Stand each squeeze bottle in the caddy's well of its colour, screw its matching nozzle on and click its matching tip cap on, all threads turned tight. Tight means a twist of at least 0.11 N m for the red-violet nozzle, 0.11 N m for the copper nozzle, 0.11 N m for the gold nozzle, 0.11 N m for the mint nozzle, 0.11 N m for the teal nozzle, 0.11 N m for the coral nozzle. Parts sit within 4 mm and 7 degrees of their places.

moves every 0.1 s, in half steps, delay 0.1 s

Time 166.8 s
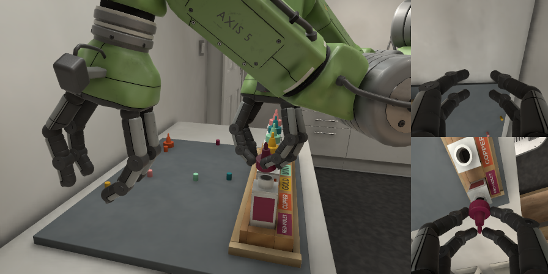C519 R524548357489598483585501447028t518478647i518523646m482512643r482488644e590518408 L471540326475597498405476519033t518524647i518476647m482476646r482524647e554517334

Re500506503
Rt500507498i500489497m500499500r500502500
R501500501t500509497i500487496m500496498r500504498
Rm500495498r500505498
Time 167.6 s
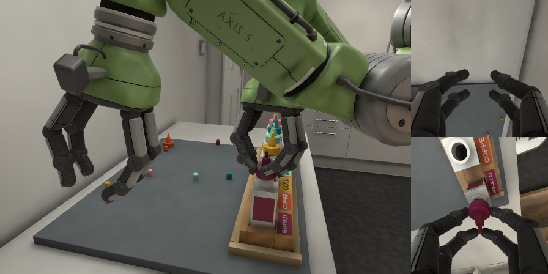C519 R524550357489598482585500448028t518479646i518523646m482508643r482491643e590519408 L471540326475597498405476519033t518524647i518476647m482476646r482524647e554517334

R503506503t500506499i500491498m500505502r500495502
R504504504t500504499i500493498m500506502r500493502
R505502506497500503500t500504499i500494499m500506502r500493502
R507502507488500508500t500503499i500495499m500505501
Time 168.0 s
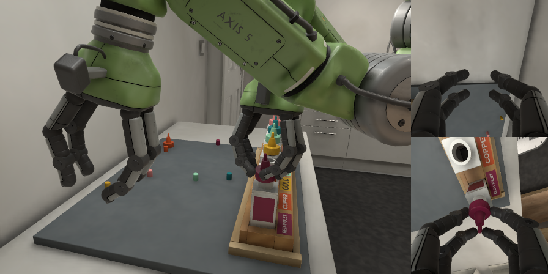C519 R524551357489598482585500448029t518478647i518523647m482513644r482487645e591521409 L471540326475597498405476519033t518524647i518476647m482476646r482524647e554517334

R507504507481500512500t500503499i500496499m500505501r500496501
R507506510475500515500
R507510510475500515500t500504499i500494498m500500501r500499500
R505508506484500509500t500506498i500490497m500496499r500504499
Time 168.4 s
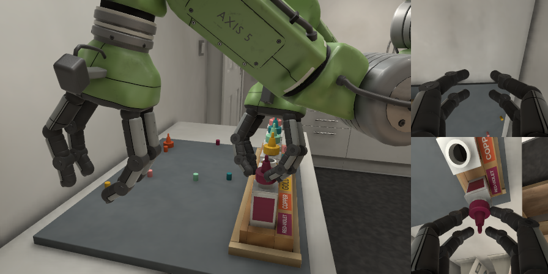C519 R525552359480593468585500448030t518478647i518523647m482518645r482482646e597531415 L471540326475597498405476519033t518524647i518476647m482476646r482524647e554517334

Rt500508498i500488497m500493498r500507498
Rr500506498
Rt500507498i500490497m500497499r500503499
Rt500505498i500493498m500501500r500499500
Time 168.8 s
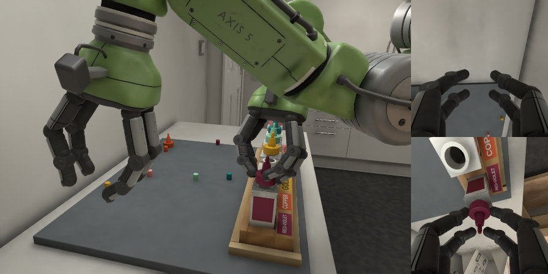C519 R525553359478591464585500447028t518478647i518523647m482512644r482487644e598533416 L471540326475597498405476519033t518524647i518476647m482476646r482524647e554517334

Rt500502499i500498499
R504500502499498501500t500499500i500501500
R504500502499496501500t500499500i500501500m500502500r500498500
R503500500500496500500t500498500i500502500m500503500r500497500
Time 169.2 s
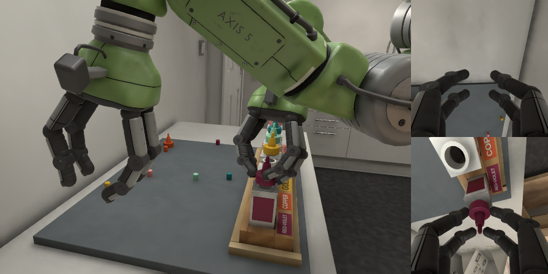C519 R525553359478591464585500448030t518478647i518524647m482513644r482487644e598533416 L471540326475597498405476519033t518524647i518476647m482476646r482524647e554517334

Rt500497500i500502500m500504500r500496500
R501498501501494501500t500494500i500505500m500509501r500491501
R504498502504478499500t500496500i500504500m500510502r500490502
R506500503512460495500t500498500i500502500m500509502r500491502
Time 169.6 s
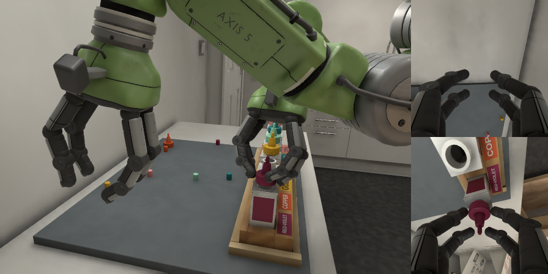C519 R525553359479591464588501452038t518473647i518527647m482519645r482481644e597532416 L471540326475597498405476519033t518524647i518476647m482476646r482524647e554517334

R506502503521432494500m500506502r500494502
R507504504530408497500m500504501r500496501
R507504504534394501500
R508504506535390505500e469438461
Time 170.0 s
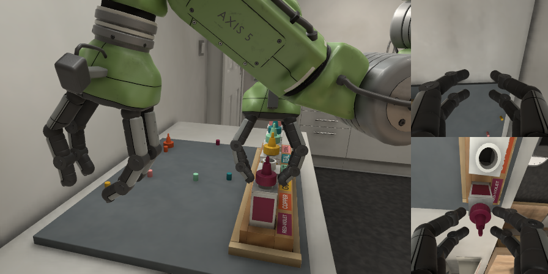C519 R526554359497596472600501494041t518472647i518529647m482526647r482473647e591522412 L471540326475597498405476519033t518524647i518476647m482476646r482524647e554517334

R507502507535390514500e482466460
R503500509529390519500e497488467
R503500506516390515500e502498482
R503498503505390506500e499502493
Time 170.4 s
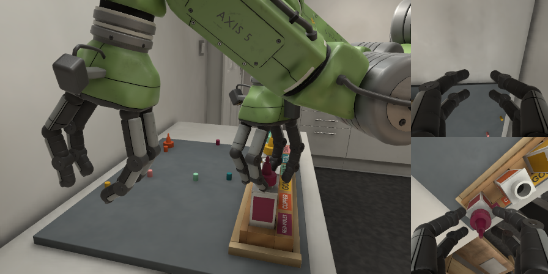C519 R527555361502600497574500567041t518472647i518529647m482527647r482472647e587514405 L471540326475597498405476519033t518524647i518476647m482476646r482524647e554517334

R501500504500390503500
R501500501499388501500e500498503
R501500501500390500500e497500500
R503498500500396500500e494500497
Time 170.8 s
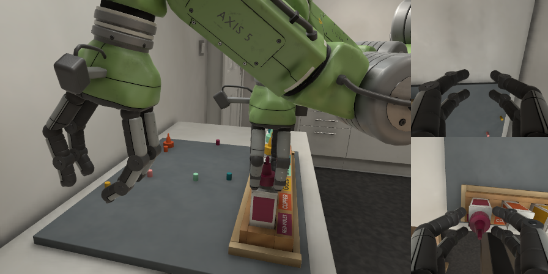C519 R527555361500600500503500600041t518472647i518529647m482527647r482472647e588513405 L471540326475597498405476519033t518524647i518476647m482476646r482524647e554517335

R504498502500416500500
R504498502500442500500
R503498503500470500500
hold
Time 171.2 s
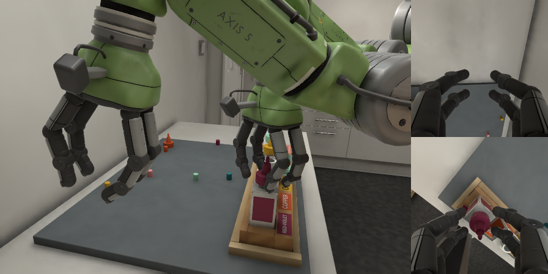C519 R527555361500600500446500584041t518472647i518529647m482527647r482472647e588512405 L471540326475597498405476519033t518524647i518476647m482476646r482524647e554517334

hold
hold
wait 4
Rt500505500i500495500m500495500r500505500
hold
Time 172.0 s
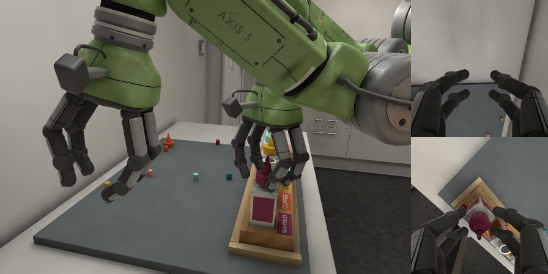C519 R527555361500600500442500581041t518472647i518529647m482527647r482472647e588512405 L471540326475597498405476519033t518524647i518476647m482476646r482524647e554517334

R503500503t500505500i500495500m500495500r500505500
Rt500505500i500495500m500495500r500505500
Rt500505500i500495500m500495500r500505500
Rt500505500i500495500m500495500r500505500
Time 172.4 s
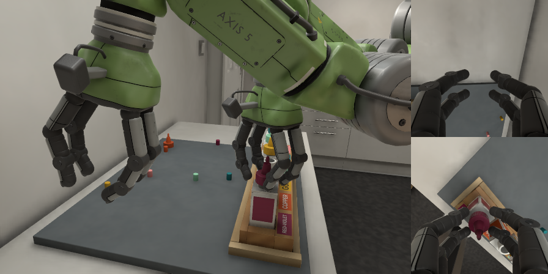C519 R527555361500600500442500581027t518479647i518522647m482521647r482478647e588512405 L471540326475597498405476519033t518524647i518476647m482476646r482524647e554517334

Rt500505500i500495500m500495500r500505500
Rt500505500i500495500m500495500r500505500
Rt500505500i500495500m500495500r500505500
Rt500505500i500495500m500495500r500505500
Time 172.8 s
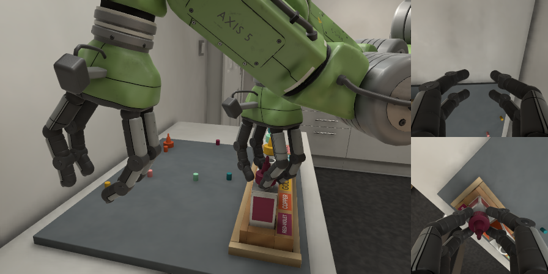C519 R527555361500600500442500581016t518485647i518517647m482516647r482484647e588512405 L471540326475597498405476519033t518524647i518476647m482476646r482524647e554517334

Rt500500499i500495500m500499500r500502500
Rt500502499i500498499m500497499r500502499
Rt500505498i500494497m500492497r500507497
Rt500509497i500490495m500488495r500512495
